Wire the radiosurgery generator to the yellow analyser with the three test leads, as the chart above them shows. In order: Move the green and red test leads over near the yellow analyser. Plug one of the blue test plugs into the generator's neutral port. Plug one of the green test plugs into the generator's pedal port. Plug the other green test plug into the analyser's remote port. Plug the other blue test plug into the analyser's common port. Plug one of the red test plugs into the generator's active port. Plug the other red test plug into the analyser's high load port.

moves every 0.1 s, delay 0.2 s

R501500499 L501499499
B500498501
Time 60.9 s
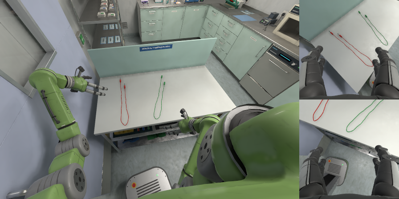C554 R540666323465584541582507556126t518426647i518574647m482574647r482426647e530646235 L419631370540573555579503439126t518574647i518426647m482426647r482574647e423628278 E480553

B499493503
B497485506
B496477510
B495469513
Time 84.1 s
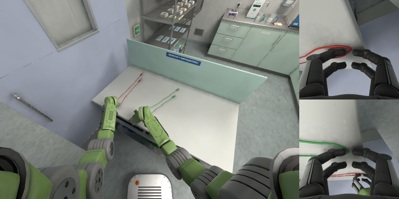C552 R473705358468589534427500431011t518487630i518514630m482513631r482487631e533644271 L419704390470582549415500447012t518514630i518486630m482487630r482513630e446640283 E500552

Rt500503501i500496501m500495500r500505500 Lt500497501i500504501m500505500r500495500
Rt500503501i500496501m500495500r500505500 Lt500497501i500504501m500505500r500495500
Rt500504501i500496501m500495500r500505500 Lt500497501i500504501
Ri500495501m500494500r500506500 Lt500497501i500504501m500505500r500495500
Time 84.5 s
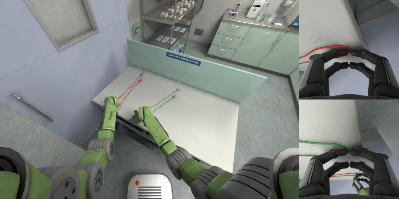C552 R473705358468589534427500431002t518490630i518508630m482507631r482493631e533644271 L419704389470582549415500447002t518510630i518491630m482493631r482507631e446640283 E500552

Rt500504500i500495500m500494499r500506499 Lt500496500i500504500m500506499r500494499
Rt500504500i500495500 Lt500496500i500505500
Rt500500499i500498499m500496497r500504497 Lt500495500m500506498r500494498
Rt500510493i500484489m500482486r500518486 L500504499t500495497i500509495m500511493r500489493
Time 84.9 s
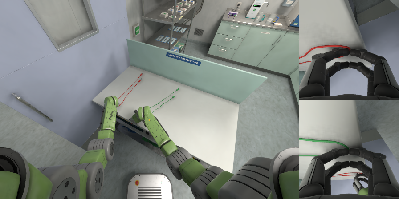C552 R473705358468589534427500431000t518493631i518506631m482506633r482494633e533644271 L419704390470582549415501447000t518507631i518493631m482494633r482506633e446640283 E500552

Rt500519485i500472476m500470472r500530472 Lt500486489i500522483m500525480r500475480
Rt500525478i500466465m500464461r500536461 Lt500478480i500533468m500534465r500466465
Lt500476477i500535464m500536460r500464460
Rm500465463r500535463 Lt500476478m500536461r500464461
Lm500535463r500465463
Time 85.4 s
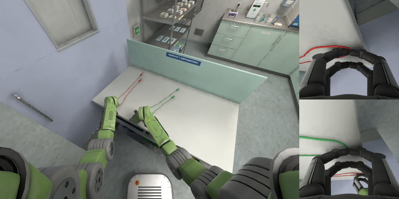C552 R473705358468589534427500431000t519494631i518506631m482505631r482495631e533644271 L419704390470582549415501447000t518506631i518494631m482495632r482505632e446640284 E500552

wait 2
R501492498 L500492498
R501480498 L500480498
R500468500501501501500t500523479i500466467m500465466r500534466 L501467500t500477479i500534466m500534465r500466465
R503464499501501501500t500520482i500469472m500468472r500531472 L502462499t500480482i500530472m500531471r500469471
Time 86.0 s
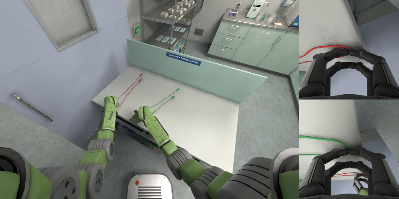C552 R474703357468589533427500431000t519494631i518506631m482505631r482496631e533644270 L419702389470582548415500447000t518506631i518494631m482495631r482504631e446640282 E500552

R508460500503502501500t500517486i500473478m500472478r500528478 L504457500502501501500t500483486i500526478m500527477r500473477
R513457502504503502500t500515488i500476481m500475481r500525481 L507455501503502502500t500484487i500525480m500526479r500474479
R518456503506505503500t500518485i500473477m500472477r500528477 L510452504504503502500t500482485i500528476m500529475r500471475
R522455505507506504500t500520483i500470473m500469473r500531473 L512450505504503502500t500479482i500530472m500531471r500469471
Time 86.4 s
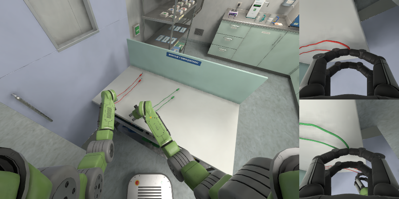C552 R476687358468587537426501433000t519494631i518506632m482505632r482495631e534643268 L420686389470581551415501448000t518506631i518494632m482495632r482504631e447639281 E500552

R525455507508507504500t500522480i500468469m500467468r500533469 L513448506505503503500t500480482
R525455507509507504500t500524478i500466465m500465464r500535465 L513448506505503503500t500483486i500526478m500527477r500473477
R526455506509508504500t500525476i500465462m500464462r500536462 L513448506505504502500t500486490i500522484m500523483r500477483
R525455506508508504500 L513448505506504502500t500487491i500520485m500521485r500479485
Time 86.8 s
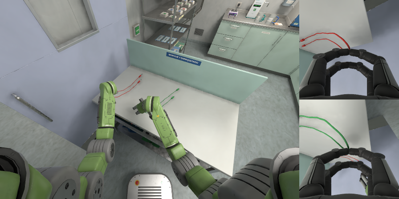C552 R485667361467580549420503440000t519494631i518506632m482505632r482495631e538642265 L425664392469576557412501452000t518506631i518494632m482495632r482504631e448637281 E500552

R524455505508507504500i500465463 L512449503506503503500
R524454505509507504500 L511449501505503503500t500487490
R523455503509507504500t500523479i500467467m500466467r500534467 L510449498505503502500m500522484
R522455502508507503500t500525476i500465463m500464462r500536463 L509449495505504502500
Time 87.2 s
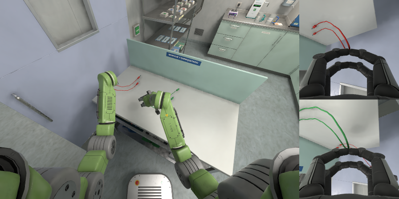C552 R496648364468571563414505450000t519494632i518506632m482505631r482496631e541642263 L430642394470570565410501456000t518506631i518494632m482495632r482504632e450633284 E500552

R521454500508507503500t500524478i500466465m500465465r500535465 L508451491505504502500
R519454498508507504500t499522480i500468469m500467469r500533469 L506452489504503502500
R518455496508507504500t499519484i500472475m500471475r500529475 L504453486504502502500
R516455495507506503500t500515487i500476481m500475481r500525481 L503454483504502502500
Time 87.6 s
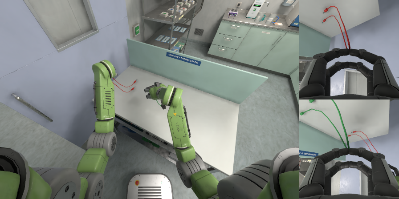C552 R505628365472561574409506460000t519494632i518506632m482505631r482496631e542640263 L434620392472564571408502462000t518506631i518494632m482495632r482505632e451628286 E500552

R515456493507506503500t500513490i500479485m500478485r500522485 L502456480504502502500
R513456491507506503500 L500458479503502502500
R511457489506506503500m500478484 L499460477503502501500t500485488i500524481m500525480r500475481
R509457487506505503500r500522484 L498462475503502501500t500486489i500522483m500523482r500477483e498484495
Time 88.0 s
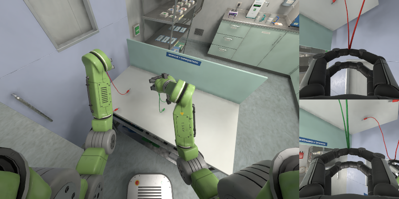C552 R512608363476551582405505469000t519494632i518506632m482505632r482495632e542637265 L435601385472559576406501465000t518506631i518494632m482495632r482505632e451623286 E500552

R508458485506505502500i500479484 L497463473502502501500t500487490i500520484m500522484r500479484
R507459483506505502500 L497463472502502501500t500485488i500524481m500525480r500475481
R506460483506505503500 L497463472503502502500t500482485i500527477m500528476r500472476
R506460483505505503500 L498464473t500480483i500529473m500531472r500470473
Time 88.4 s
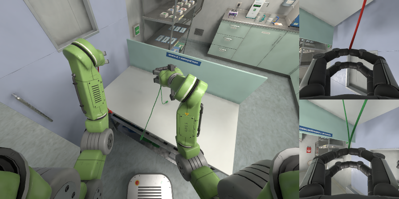C552 R516590358481543588403504477000t519494632i518506632m482505632r482495632e540632268 L434585375474555579405501468000t518506631i518494632m482495632r482505632e451617285 E500552

R506460483505504502500 L498464474502501501500
R506462484505504502500 L497466475503501501500t500483486i500527478m500528477r500473478e497483502
R505469487504503502500 L498472478502501501500t500486489i500522483m500523483r500477483e497487505
R504477490503503502500 L499479484501501501500m500523482e498489506
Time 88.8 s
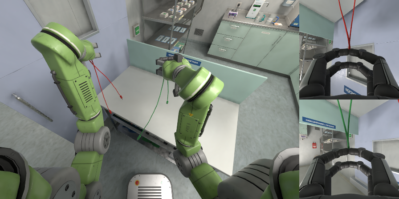C552 R519573351485535593401501484000t519494632i518506632m482505632r482495632e537625271 L433569364475552582405500470000t518506631i518494632m482495632r482504632e450609283 E500552

R502488494 L500489492m500523483
R501496498501500500500 L500496497t500487490i500520484m500522484r500479484
R501499499
hold
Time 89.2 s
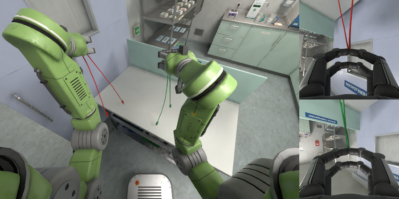C552 R520565348488532594401500487000t519494632i518506632m482505632r482495632e535620272 L432562359475550583404500471000t518506631i518494632m482495632r482504632e449605285 E500552

R500499498
hold
R500498498 L500499497
R500498497 L500498497
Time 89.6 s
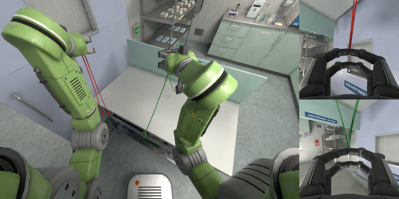C552 R520565348487531594401500487000t519494632i518506632m482505632r482495632e535620272 L432562358475550583404500471000t518506631i518494632m482495632r482505632e449604285 E500552

hold
hold
hold
R500498499 L501498499
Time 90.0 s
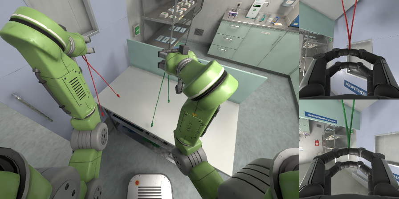C552 R520564348487531594401500487000t519494632i518506632m482505632r482495632e535619272 L432562358475550583404500471000t518506631i518494632m482495632r482505632e449604285 E500552

hold
hold
hold
B498498501
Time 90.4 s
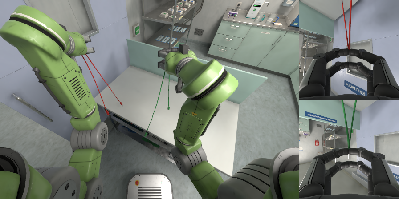C552 R519564348487531594401500487000t519494632i518506632m482505632r482495632e535619272 L432562358475550583404500471000t518506631i518494632m482495632r482505632e449604285 E500552

B495493502
B490486505
B485479507
R507498495 B480473509
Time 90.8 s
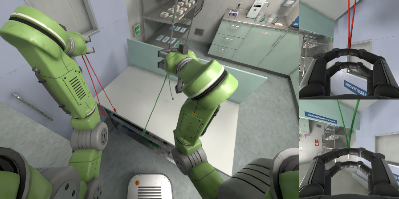C553 R520564348487531594401500487000t519494632i518506632m482505632r482495632e536619272 L432562358475550583404500471000t518506631i518494632m482495632r482505632e449604285 E500552

B476467511
B472461513
B468456515
B465452517
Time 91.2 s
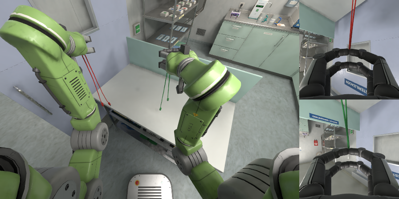C552 R520564347487531594401500487000t519494632i518506632m482505632r482495632e534619273 L433562358475550583404500471000t518506631i518494632m482495632r482505632e448604286 E500552

B463449518
B462446518
B460444519
B459442520
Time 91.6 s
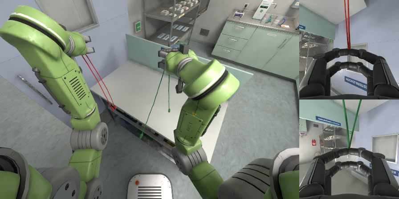C552 R520564348487531594401500487000t519494632i518506632m482505632r482495632e533619274 L432562358475550583404500471000t518506631i518494632m482495632r482505632e447604287 E500552

B459442520
B459442519
B459443519
B461445519
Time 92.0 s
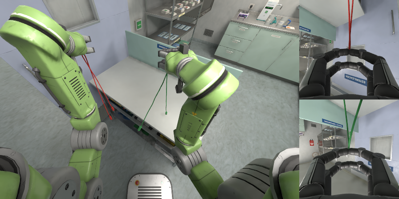C552 R520564348487531594401500487000t519494632i518506632m482505632r482495632e535619273 L432561358475550583404500471000t518506631i518494632m482495632r482505632e449604285 E500552

B463449518
B466452516
B469456515
B472461514
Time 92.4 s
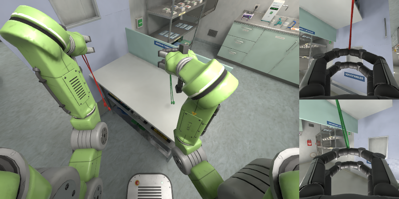C552 R520564348487531594401500487000t519494632i518506632m482505632r482495632e532619275 L432561359475550583404500471000t518506631i518494632m482495632r482505632e446604288 E500552

B475467512
B479472509
B484478507
B489485505
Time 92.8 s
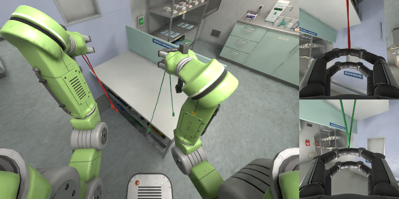C552 R519564348487531594401500487000t519494632i518506632m482505632r482495632e534619273 L432561359475550583404500471000t518506631i518494632m482495632r482505632e448604286 E500552

B494492503
hold
B500498501
B500495502
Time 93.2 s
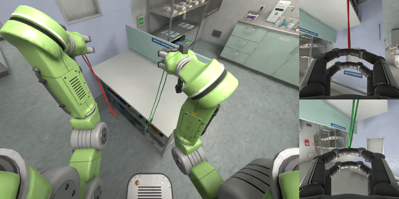C552 R519564348487531594401500487000t519494632i518506632m482505632r482495632e534619273 L432561359475550583404500471000t518506631i518494632m482495632r482505632e447604286 E500552

B500491504
B499488505
B498484506
B498481508
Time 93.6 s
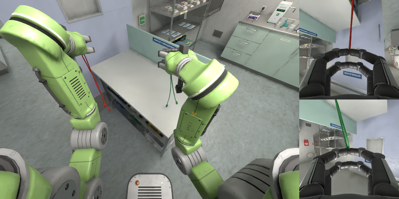C552 R520564348487531594401500487000t519494632i518506632m482505632r482495632e536619271 L432562358475550583404500471000t518506631i518494632m482495632r482505632e450604285 E500552

B498478509
B498476510
B498473512
B498470513
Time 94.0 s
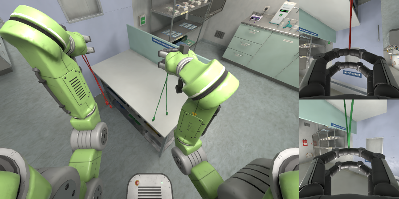C552 R520564348487531594401500487000t519494632i518506632m482505632r482495632e535619273 L432562358475550583404500471000t518506631i518494632m482495632r482505632e449604285 E500552

B497467514
B497464515
B497462516
B497459517
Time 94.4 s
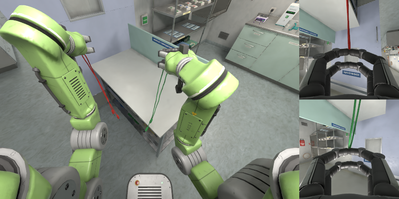C552 R520564348487531594401500487000t519494632i518506632m482505632r482495632e534619272 L432562358475550583404500471000t518506631i518494632m482495632r482505632e448604285 E500552

B496456518
B496454520
B496452521
B496449521
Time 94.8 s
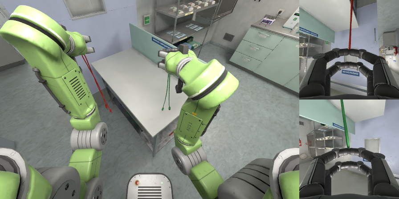C552 R520564348487531594401500487000t519494632i518506632m482505632r482495632e533619272 L432562358475550583404500471000t518506631i518494632m482495632r482505632e447604286 E500552

B496447522
B496445523
B496443524
B496441525
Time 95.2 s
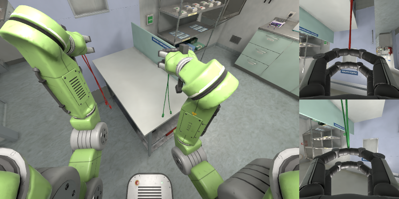C552 R520564348487531594401500487000t519494632i518506632m482505632r482495632e536619272 L432562358475550583404500471000t518506631i518494632m482495632r482505632e449604285 E500552

B496440526
B495438526
B495437527
L501499498 B495435527
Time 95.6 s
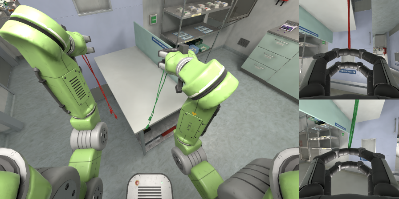C552 R520564348487531594401500487000t519494632i518506632m482505632r482495632e535619272 L432562358475550583404500471000t518506631i518494632m482495632r482505632e449604285 E500552

B496434528
B495433528
B495432529
B495431529
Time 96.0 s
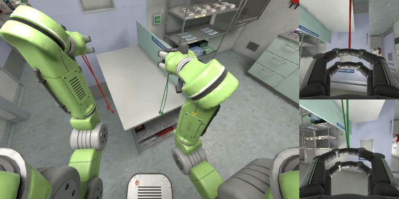C552 R520564348487531594401500487000t519494632i518506632m482505632r482495632e532619273 L432562358475550583404500471000t518506631i518494632m482495632r482505632e446604286 E500552

B496430529
B495430529
B495430530
B495430530
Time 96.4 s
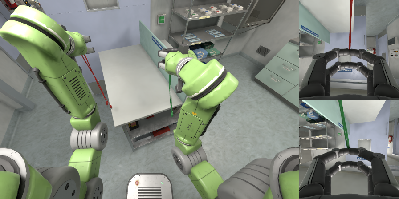C552 R520564348487531594401500487000t519494632i518506632m482505632r482495632e532619273 L432562358475550583404500471000t518506631i518494632m482495632r482505632e446604286 E500552

B495429530
B495429530
B495430530
B495430529
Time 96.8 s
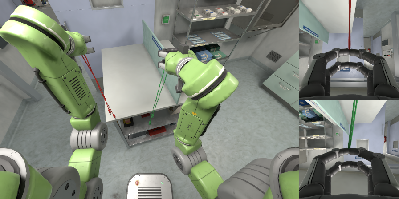C552 R520564348487531594401500487000t519494632i518506632m482505632r482495632e532619273 L432562358475550583404500471000t518506631i518494632m482495632r482505632e446604286 E500552

B495430529
B496431529
B496432529
B495433529
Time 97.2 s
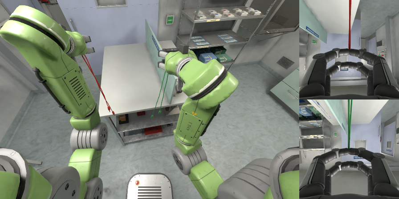C552 R520564348487531594401500487000t519494632i518506632m482505632r482495632e532619273 L432562358475550583404500471000t518506631i518494632m482495632r482505632e446604286 E500552

B495434528
B495435527
B495436527
B495437527
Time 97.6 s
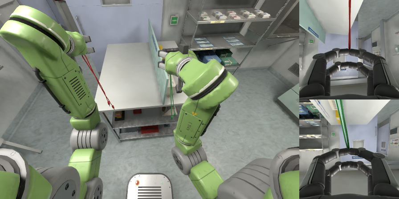C552 R520564348487531594401500487000t519494632i518506632m482505632r482495632e532619272 L432562358475550583404500471000t518506631i518494632m482495632r482505632e446604286 E500552

B496439526
B496441524
B496443524
B496445523
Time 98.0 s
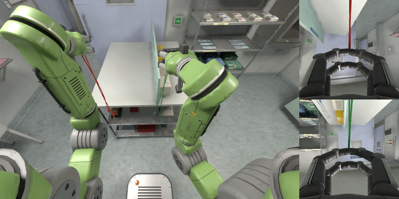C552 R520564348487531594401500487000t519494632i518506632m482505632r482495632e532619273 L432561358475550583404500471000t518506631i518494632m482495632r482505632e446604286 E500552

B496447523
B496448522
B496451521
B496454519
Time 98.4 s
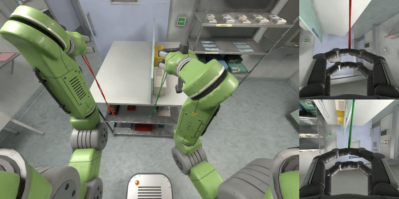C552 R520564348487531594401500487000t519494632i518506632m482505632r482495632e533619272 L432562358475550583404500471000t518506631i518494632m482495632r482505632e446604286 E500552

B496456518
B497458518
B497461517
B497464515
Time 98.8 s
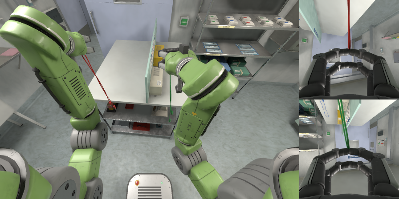C552 R520564348487531594401500487000t519494632i518506632m482505632r482495632e533619272 L432562358475550583404500471000t518506631i518494632m482495632r482505632e446604286 E500552

B497466514
B498469513
B498472512
B498475510
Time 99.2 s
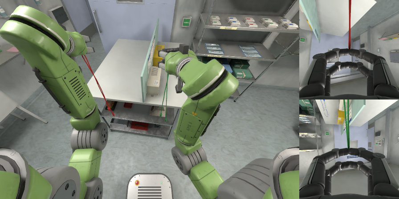C552 R520564348487531594401500487000t519494632i518506632m482505632r482495632e535619272 L432562358475550583404500471000t518506631i518494632m482495632r482505632e448604285 E500552

B498478509
B498482508
B498485507
B499487506
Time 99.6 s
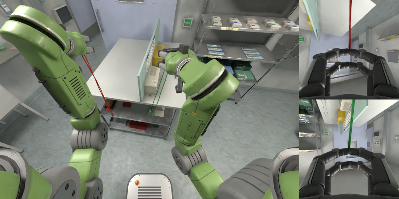C552 R520564348487531594401500487000t519494632i518506632m482505632r482495632e534619272 L432562358475550583404500471000t518506631i518494632m482495632r482505632e447604285 E500552

B499490504
B499494503
B500497501
B501498501
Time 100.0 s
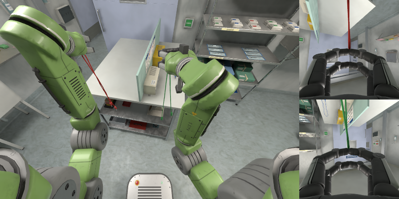C552 R520564348487531594401500487000t519494632i518506632m482505632r482495632e535619272 L432562358475550583404500471000t518506631i518494632m482495632r482505632e448604285 E500552

B501496502
B501493504
B502490506
B502486509
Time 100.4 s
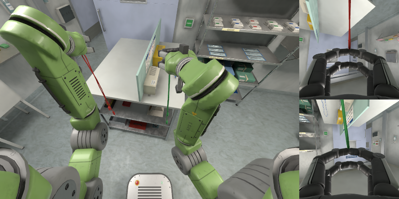C552 R520564348487531594401500487000t519494632i518506632m482505632r482495632e536619272 L432562358475550583404500471000t518506631i518494632m482495632r482505632e449604285 E500552

B503482511
B504478513
B505475515
B505472518
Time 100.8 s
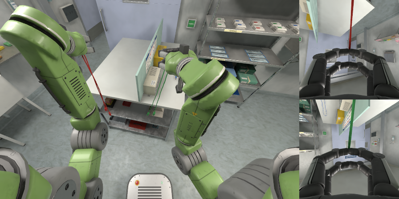C552 R520564348487531594401500487000t519494632i518506632m482505632r482495632e535619272 L432562358475550583404500471000t518506631i518494632m482495632r482505632e449604285 E500552

B506470519
B507467521
B508463523
B508460525
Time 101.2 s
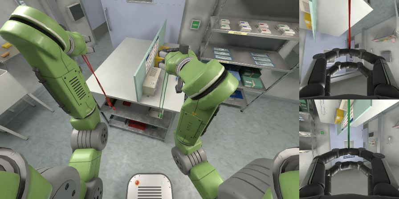C552 R520564348487531594401500487000t519494632i518506632m482505632r482495632e534619272 L432562358475550583404500471000t518506631i518494632m482495632r482505632e448604285 E500552

B508457527
B509454529
B510451530
B511449531
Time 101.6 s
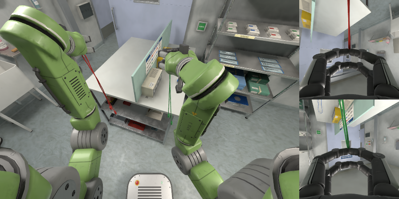C552 R520564348487531594401500487000t519494632i518506632m482505632r482495632e536619272 L432562358475550583404500471000t518506631i518494632m482495632r482505632e449604285 E500552

B511447533
B511445535
B512443536
B513441537
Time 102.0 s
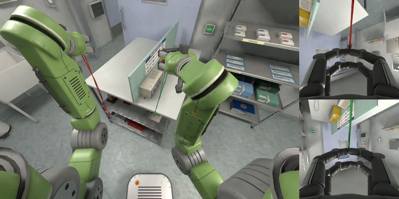C552 R520564348487531594401500487000t519494632i518506632m482505632r482495632e533619272 L432562359475550583404500471000t518506631i518494632m482495632r482505632e447604286 E500552

B513439538
B513437539
B514435540
B514434541
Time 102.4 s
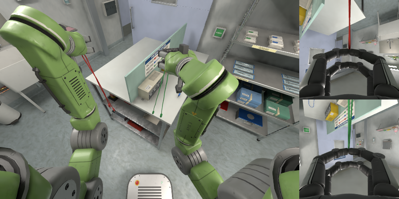C552 R520564348487531594401500487000t519494632i518506632m482505632r482495632e533619272 L432562358475550583404500471000t518506631i518494632m482495632r482505632e447604286 E500552

B514433542
B515433543
B515432543
B515431543
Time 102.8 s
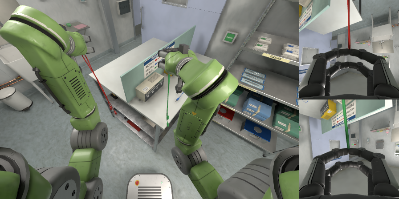C552 R520564348487531594401500487000t519494632i518506632m482505632r482495632e532619271 L432562359475550583404500471000t518506631i518494632m482495632r482505632e446604286 E500552

B515430543
B516430544
B515430544
B515430544
